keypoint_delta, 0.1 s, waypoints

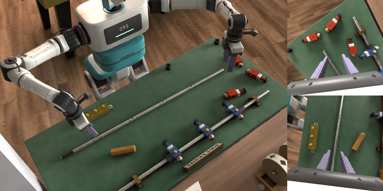R -298 1084 698, 20 97 13, 53 0 -85, 40. L 343 1055 1029, 0 100 1, 16 1 -99, 58. Base. Camera 1172, -5 77 63, 100 7 0

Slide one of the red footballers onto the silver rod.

R499499500501499500501499500 L509509464502500498495501497 B500500500
